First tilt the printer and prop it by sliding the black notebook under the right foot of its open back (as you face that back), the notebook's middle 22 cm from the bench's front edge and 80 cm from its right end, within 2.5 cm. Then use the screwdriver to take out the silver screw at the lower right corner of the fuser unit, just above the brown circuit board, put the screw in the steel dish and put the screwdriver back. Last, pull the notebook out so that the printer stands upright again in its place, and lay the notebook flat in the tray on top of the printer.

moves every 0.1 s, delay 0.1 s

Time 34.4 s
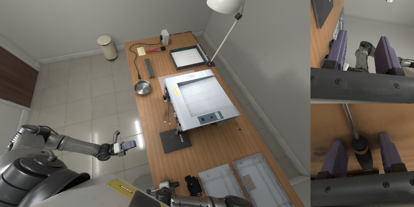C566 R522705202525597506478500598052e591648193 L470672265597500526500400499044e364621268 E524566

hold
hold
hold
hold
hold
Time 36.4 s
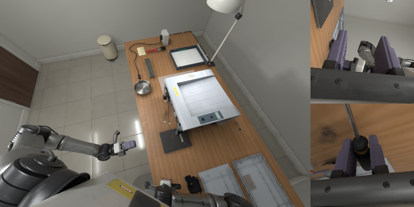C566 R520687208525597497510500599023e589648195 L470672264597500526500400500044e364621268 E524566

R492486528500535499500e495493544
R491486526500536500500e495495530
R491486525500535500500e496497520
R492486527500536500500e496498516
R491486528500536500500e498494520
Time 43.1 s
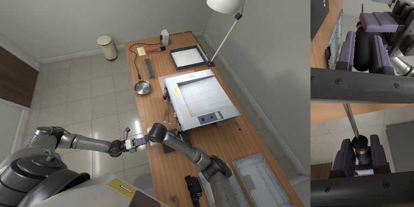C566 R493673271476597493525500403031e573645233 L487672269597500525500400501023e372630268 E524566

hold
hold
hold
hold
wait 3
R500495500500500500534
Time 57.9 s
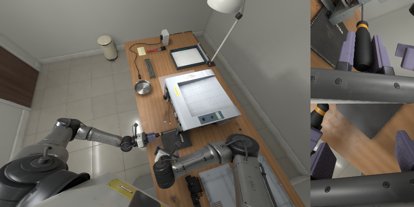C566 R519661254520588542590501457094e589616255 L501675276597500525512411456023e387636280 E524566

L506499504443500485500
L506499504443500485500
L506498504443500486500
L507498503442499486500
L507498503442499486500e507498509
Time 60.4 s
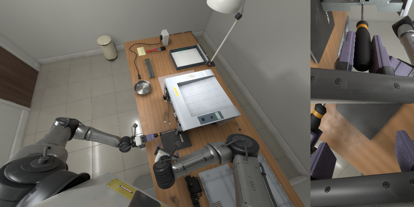C566 R519661254520588542590500457094e589616255 L500675276597501526507403476023e385634280 E524566

L500500502557500515500
L499501501557500515500
L499500500557500515500
L500500501557500515500
L500500502556500514500
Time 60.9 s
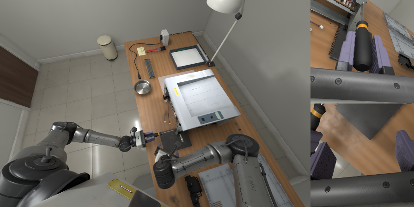C566 R519661254520588542590500457094e589616255 L499675276597501526525472407023e383636275 E524566

L500499502557501515500
L499499501557500515500
L499498500556500515500
L500499500556500515500
L500499500557500515500
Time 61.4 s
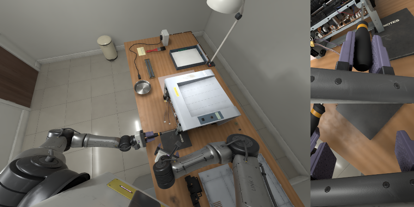C566 R519661254520588542590500457094e589616255 L499674277597501526518568429023e381638267 E524566

L500498500557500515500
L500499500557500515500
L500498501556501515500
L500498500556501515500
L500498499553500514500
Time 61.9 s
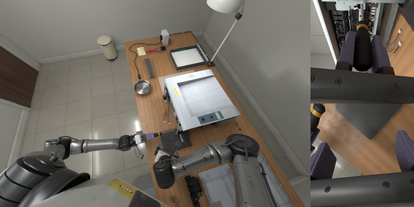C566 R519661254520588542590500457094e589616255 L499674277597501525494598521023e380641256 E524566

L500499499534500509500
L500501499514500503500
hold
hold
L503500500
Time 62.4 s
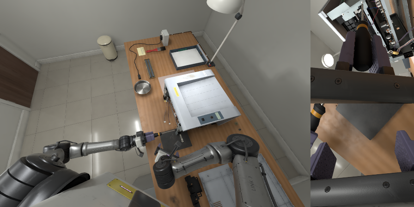C566 R519661254520588542590500457094e589616255 L499674277597500525485580558023e380642251 E524566

L505500501
L507499502
L507499502496500499500
L505500502477500494500
L505500503457500489500
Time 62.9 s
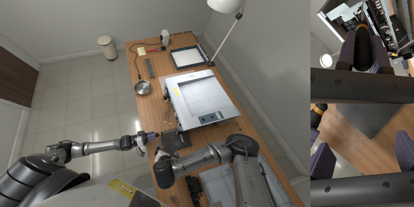C566 R519661254520588542590501457094e589616255 L501674277597500525485583554023e382643251 E524566

L505500503446500486500
L505500502443500485500
L505501502442500484500
L505501502442500484500
L505500502443500485500
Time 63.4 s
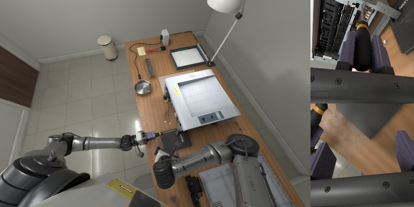C566 R519661254520588542590500457094e589616255 L501674277597500525509593464023e382641261 E524566

L505500502443500485500
L506501501442499484500
L506501501442499484500
L505500502443500485500
L505499502443500485500
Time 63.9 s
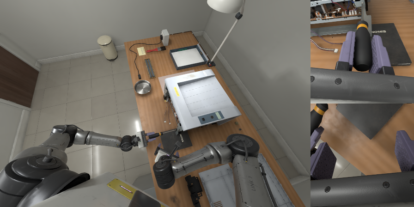C566 R519661254520588542590500457094e589616255 L501675277597500525525515404023e384638272 E524566

L506499501442499485500
L506499501442499485500
L506499501442499485500
L505499502443500485500
L505499503442500485500
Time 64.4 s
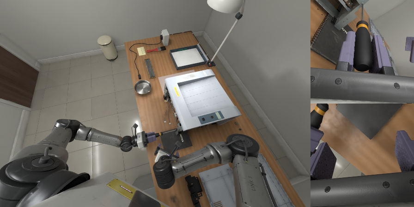C566 R519661254520588542590500457094e589616255 L501675276597500525516422439023e386636279 E524566

L506497502442499486500
L506498502442499486500
L506499502442499485500
L505499504442500485500
L505498503443500486500
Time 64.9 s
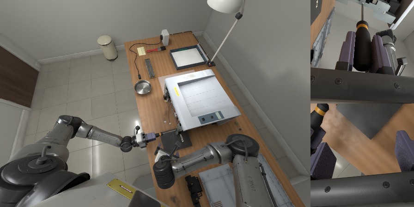C566 R519661254520588542590500457094e589616255 L501674276597499525491406534023e388635283 E524566

L505498503443500486500
L505499502442499485500
L505500503442500485500
L505500503442500485500e506497510
L505498503442500486500e506496511
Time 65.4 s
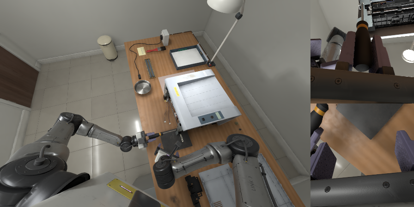C566 R519661254520588542590500457094e589616255 L501674276597499526475482595023e389633286 E524566

L504498503446500487500
L500500501465500491500
L496500499489500497500
L495500498519500505500
L496500499542501511500
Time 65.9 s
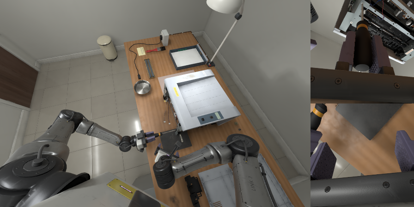C566 R519661254520588542590500457094e589616255 L500673276597501526476540589023e389631289 E524566

L499501500554501514500
L501501499556500515500
L501500499557500515500
L500501498557500515500
L500501499557500515500e498502494
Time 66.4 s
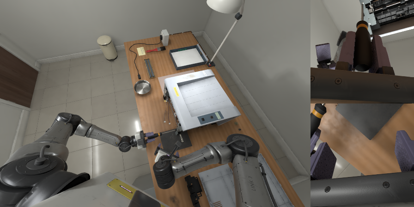C566 R519661254520588542590500457094e589616255 L500674276597501525479445581023e387632285 E524566

L500502499556500514500
L500502500557500514500
L500502500557500515500
L500502500557500515500
L500501501557500515500
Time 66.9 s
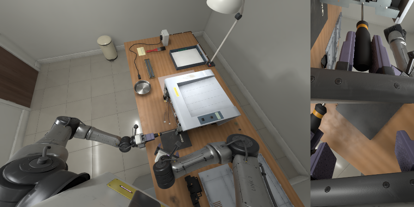C566 R519661254520588542590500457094e589616255 L500675276597500525501400496023e386634281 E524566

L500501501557500515500
L499500501557500515500
L499500501556500515500
L499500502557500515500e496503491
L500500501557500515500
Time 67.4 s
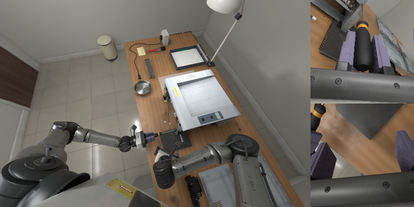C566 R519661254520588542590500457094e589616255 L499675276597501525523452415023e384636276 E524566

L500499501557500515500
L500499501556500515500
L500499501557500515500
L499498502557501515500
L499498502557501515500
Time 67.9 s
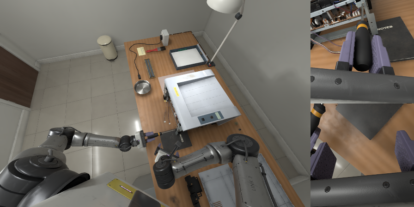C566 R519661254520588542590500457094e589616255 L499675277597500526522552417023e382638269 E524566

L500498500556500515500
L500500500557500514500
L500499499556500514500
L500499500557500515500
L500498500556500515500
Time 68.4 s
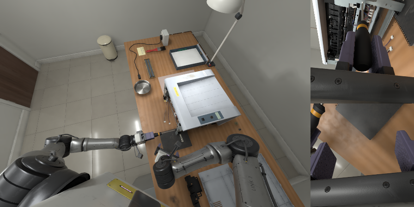C566 R519661254520588542590500457094e589616255 L499674277597500525500600501023e380640259 E524566

L500499499553500514500
L500499499534500509500
L500499500514500504500
hold
hold
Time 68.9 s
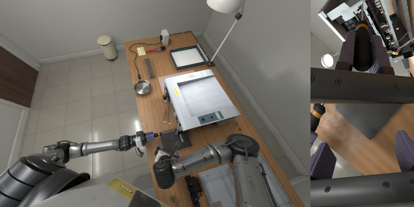C566 R519661254520588542590500457094e589616255 L499674277597501525484580558023e380642251 E524566

L502499500
L504499500
L506499501
L506501502496500498500
L504500502478500494500
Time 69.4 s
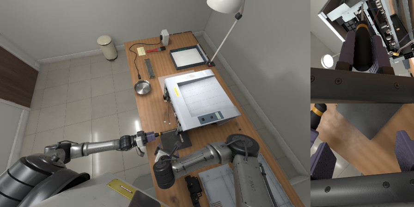C566 R519661254520588542590500457094e589616255 L501673277597501525484580558023e381643251 E524566

L504500502457500489500
L504500502445500486500
L504501502443500485500
L504502501443500484500
L504501501442500484500
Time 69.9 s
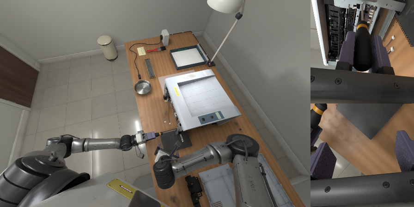C566 R519661254520588542590500457094e589616255 L501674277597501525504599483023e382641258 E524566

L504500501442500485500
L504500501443500485500
L504501501443500484500
L504501501443500484500
L504500500442500484500
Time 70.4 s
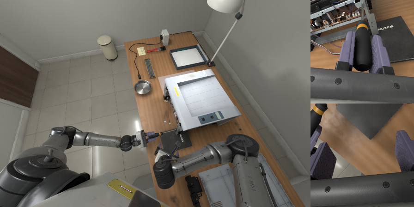C566 R519661254520588542590500457094e589616255 L501675277597501525524535409023e383638270 E524566

L504499501442500485500
L505498499442499485500
L505498500443499485500
L504499500443499484500
L504499502443500484500
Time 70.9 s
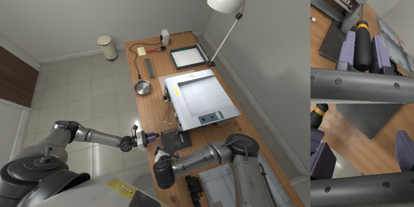C566 R519661254520588542590500457094e589616255 L501675276597501525521437425023e385636277 E524566

L504499502443500484500
L504499500443499484500
L504497501442499485500
L504497501442499485500
L504497503442500485500
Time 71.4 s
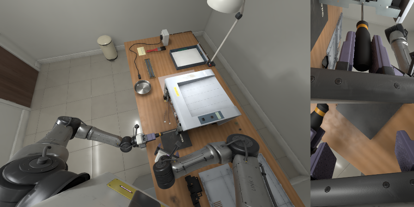C566 R519661254520588542590500457094e589616255 L501674276597501525497401514023e387635282 E524566

L504500503443500484500
L503498503443500485500
L504498502442499485500
L504499502442499485500
L504499502442499485500e507497510
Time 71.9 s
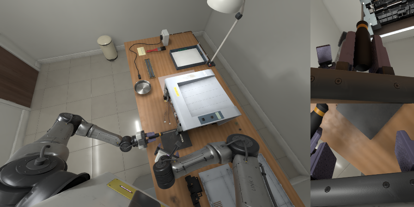C566 R519661254520588542590500457094e589616255 L501673276597500525477462590023e388633285 E524566

L504499503443500485500
L503499503446500486500
L499501501465500490500
L496500499489500497500
L495500498519500505500
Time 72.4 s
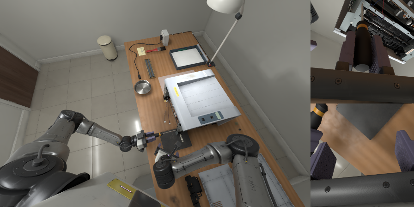C566 R519661254520588542590500457094e589616255 L500673276597500526477542588023e389631289 E524566

L496499498542500512500
L499502498554500514500
L501501500557501515500
L501501499557500515500
L500500500556500515500
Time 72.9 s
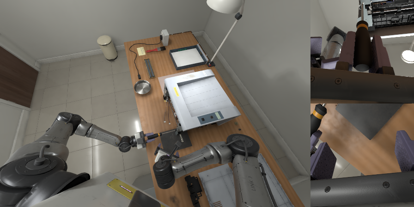C566 R519661254520588542590500457094e589616255 L500674276597500525477464590023e388632286 E524566

L500501498556500515500e498502495
L500501499557500515500
L500501500557500515500
L500502500557500515500
L500502500557500515500
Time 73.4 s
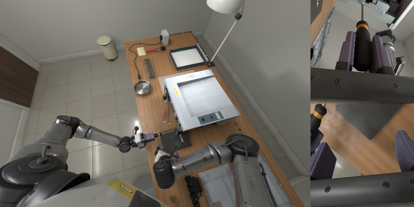C566 R519661254520588542590500457094e589616255 L499674275597501526496401516023e386634282 E524566

L500501501557500515500
L500501501557500515500
L499501501557500515500
L499500502556501515500
L500499502556500515500
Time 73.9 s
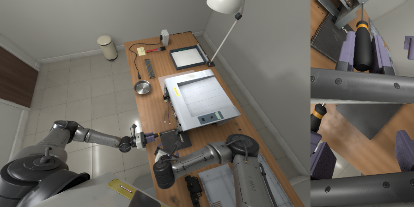C566 R519661254520588542590500457094e589616255 L499675276597500526520436426023e384636277 E524566

L500499502557500515500
L500500500557500515500
L499500501557500515500
L499499501556500515500
L499498501556500515500
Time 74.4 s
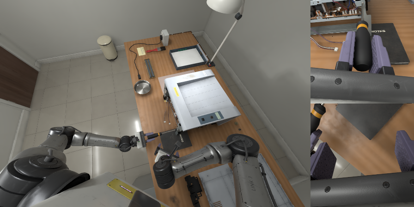C566 R519661254520588542590500457094e589616255 L499675277597500526524533409023e382638269 E524566

L500498502557501515500
L500498501557501515500
L500498500556500515500
L500499500556500514500
L500500499557500514500
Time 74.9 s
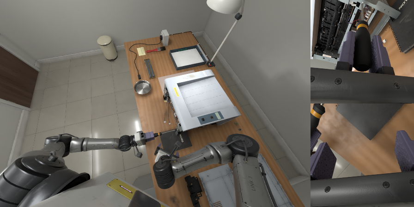C566 R519661254520588542590500457094e589616255 L499674277597501526504598481023e380640259 E524566

L500499500557500515500e500504483
L500499500553500514500
L500499499534500509500
L500499499514500504500
hold
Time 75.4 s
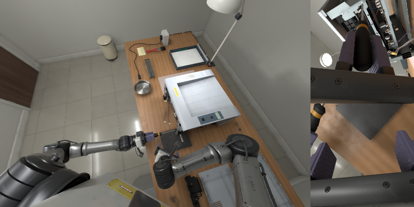C566 R519661254520588542590500457094e589616255 L499674276597500525485580558023e380642251 E524566

hold
L502500502
L504500502
L506500502
L506499502496500499500
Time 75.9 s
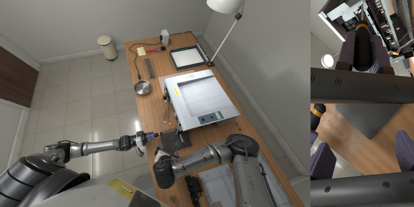C566 R519661254520588542590500457094e589616255 L500674277597501525484580558023e381642251 E524566

L504500502477500494500
L504501502457500488500
L504501502446500485500
L504500502443500485500
L504500502443500485500
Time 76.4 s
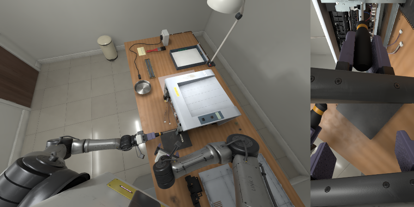C566 R519661254520588542590500457094e589616255 L501674277597501525499600503023e382642257 E524566

L504501502443500484500
L504501502443500484500
L504501501443500484500
L505499500442499485500
L505499500442499485500
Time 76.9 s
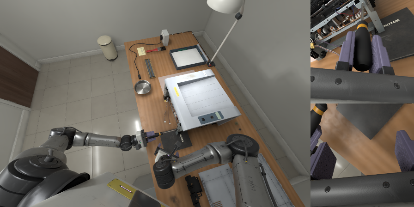C566 R519661254520588542590500457094e589616255 L501675277597500525521554418023e383639269 E524566

L504501501443500484500
L504500502443500484500
L504499502443500485500
L505499500442499485500
L504499501442499485500
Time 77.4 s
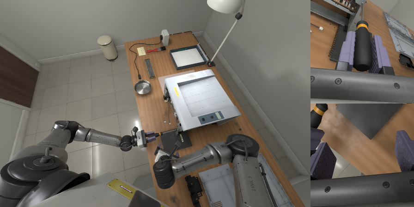C566 R519661254520588542590500457094e589616255 L501675276597501524522455414023e385636277 E524566

L504498501442499485500
L504498501443499485500
L504499501443499485500
L504498501443499485500
L504498503442500485500
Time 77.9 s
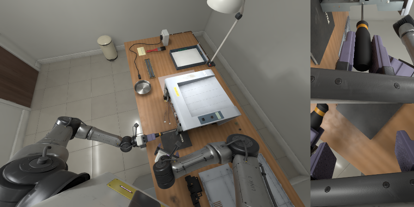C566 R519661254520588542590500457094e589616255 L501675276597500525502400494023e387635281 E524566

L504498503442500485500
L504499503443500485500
L504499502443499485500
L504499502442499485500
L504498504442500486500e505497510
